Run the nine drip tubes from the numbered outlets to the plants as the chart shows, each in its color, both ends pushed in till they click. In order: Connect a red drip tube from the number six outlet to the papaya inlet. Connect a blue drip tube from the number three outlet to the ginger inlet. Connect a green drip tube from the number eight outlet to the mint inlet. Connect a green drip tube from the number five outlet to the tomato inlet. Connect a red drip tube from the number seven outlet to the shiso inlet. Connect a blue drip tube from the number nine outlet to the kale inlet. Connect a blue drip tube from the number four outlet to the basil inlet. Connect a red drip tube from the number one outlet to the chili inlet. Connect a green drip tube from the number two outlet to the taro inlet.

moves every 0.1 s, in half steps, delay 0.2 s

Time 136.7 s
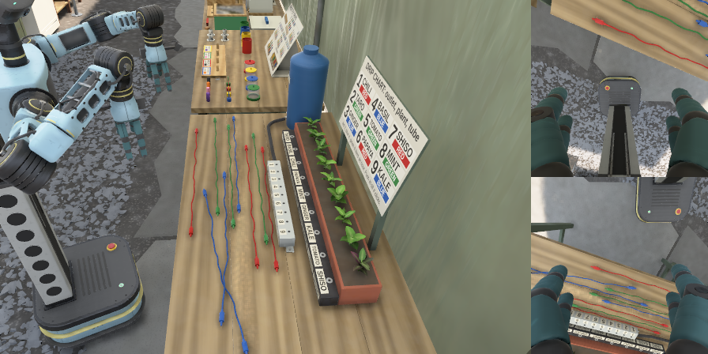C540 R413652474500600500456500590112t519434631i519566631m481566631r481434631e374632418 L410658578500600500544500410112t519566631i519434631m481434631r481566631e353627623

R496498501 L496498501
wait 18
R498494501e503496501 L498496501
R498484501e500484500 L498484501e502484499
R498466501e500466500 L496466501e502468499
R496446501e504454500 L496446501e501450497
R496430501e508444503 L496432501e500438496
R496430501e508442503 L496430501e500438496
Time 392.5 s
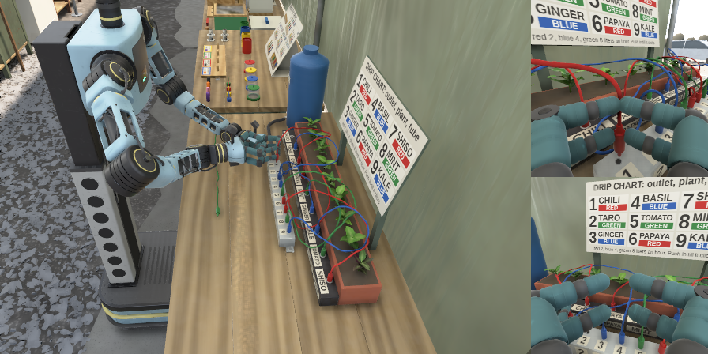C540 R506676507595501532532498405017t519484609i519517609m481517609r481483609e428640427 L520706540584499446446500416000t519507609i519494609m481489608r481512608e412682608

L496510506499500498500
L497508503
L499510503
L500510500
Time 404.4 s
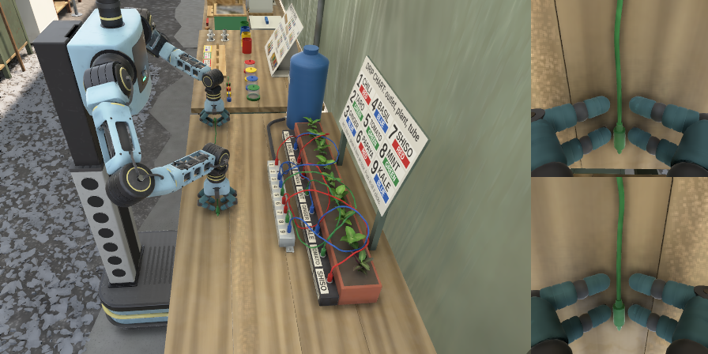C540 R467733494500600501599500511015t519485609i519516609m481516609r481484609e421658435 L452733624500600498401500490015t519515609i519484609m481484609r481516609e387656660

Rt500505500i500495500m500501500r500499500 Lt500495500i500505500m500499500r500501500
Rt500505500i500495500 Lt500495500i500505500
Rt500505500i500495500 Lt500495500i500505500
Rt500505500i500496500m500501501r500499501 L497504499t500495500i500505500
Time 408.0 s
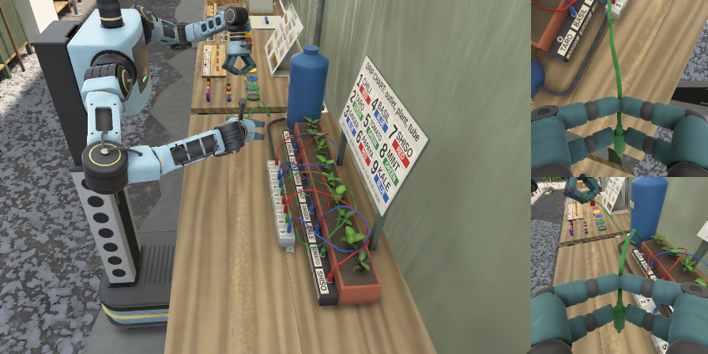C540 R492659513520537591597503477000t519494609i519507608m481512608r481488608e416633421 L483664605508591460416485448000t519506609i519493608m481488608r481512608e415648659

R589450537559558499500 L611448454459476494500
R587464538556560500500 L613460455457476493500
R582482537549562501500 L613478455454476492500
R579498539544564503500 L612494458452474492500
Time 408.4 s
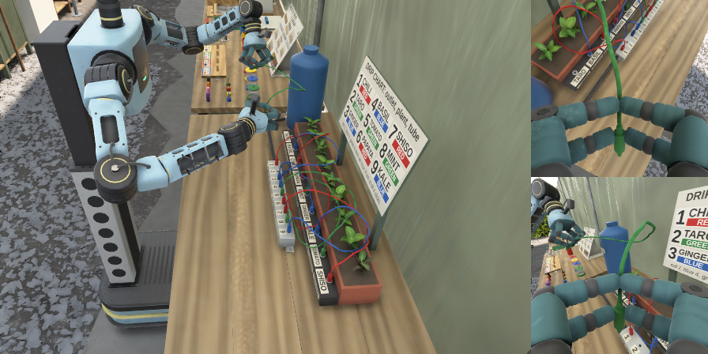C540 R509648519549504587586516451000t519494608i519507608m481512608r481488608e419649428 L502653597516580442424473441000t519506609i519493608m481488608r481512608e430648649

R570518538536566504500 L609516459452472491500
R560540539527568505500e548548559 L605538462453470488500
R546574538513570506500e543558574 L602570466458460484500
R534604539500572511500 L598598470464452477500
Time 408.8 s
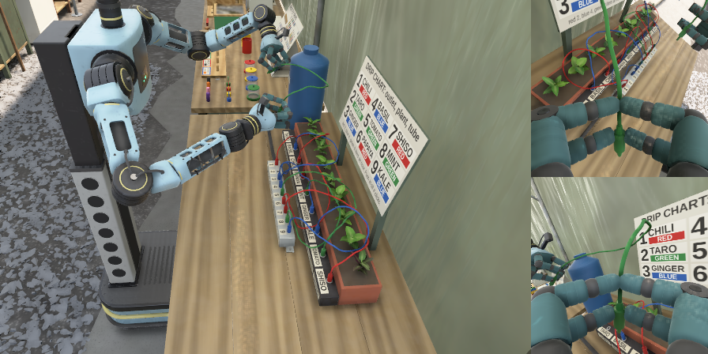C540 R520648524572490569569528433000t519494608i519507608m481512608r481488608e423656434 L518652591526565428430462440000t519506609i519493608m481488608r481512608e435650643

R518626536487566511500 L581622476476442471500
R503634531476558511500 L561632486490434463500
R490630525471546509500 L538626494503432458500
R482620520469538508500 L522616500513432455500
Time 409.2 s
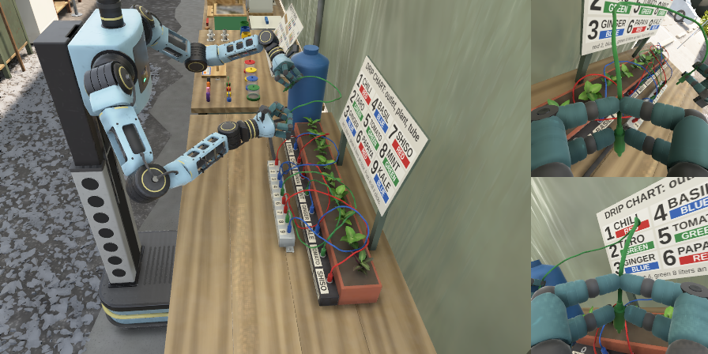C540 R527666529593494536536530412000t519494608i519507608m481512608r481488608e428668449 L535669586553546429442458430000t519506609i519493608m481488608r481512608e431663634

R480606514470530505500 L508600505518436451500
R480598510471524502500 L500590506521440447500
R481588507472520500500 L496580506522442445500
R483580506474518499500 L492574507522446445500
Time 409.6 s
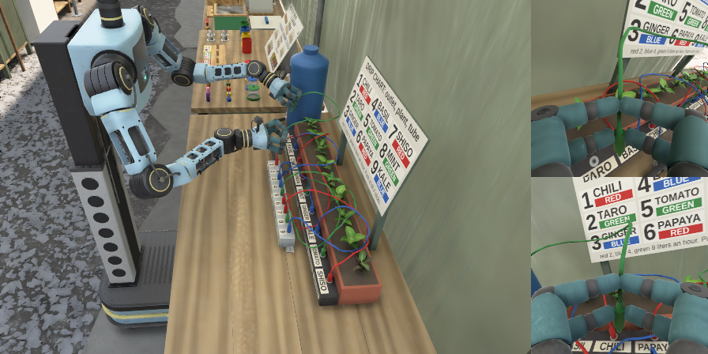C540 R525684531598501519519516403000t519494608i519507608m481512608r481488608e426675459 L539685587583534455462475411000t519506609i519493608m481488608r481512608e419675627

R485570506476514498500 L489568506521450447500
R486562503478512498500 L487562505520456452500
R488556502484508497500e502508527 L485558501517466461500
R490554502489506498500e504506522 L487556499513476472500
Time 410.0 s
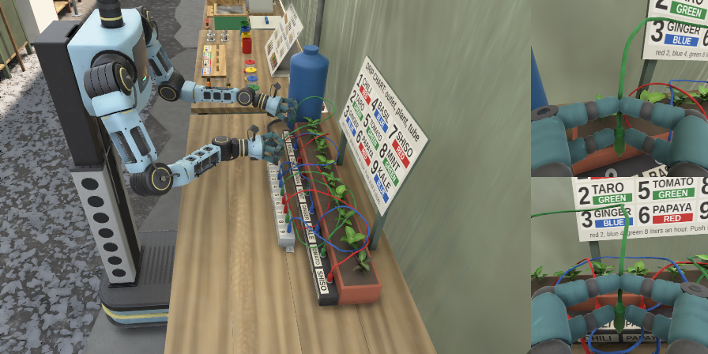C540 R523695531599502510510502401000t519494608i519507608m481512608r481488608e424678465 L539695589598512481482493402000t519506609i519493608m481488608r481512608e410682610

R492550501 L489554500508484482500
R494546502 L492550501
R496532501 L494534502
hold
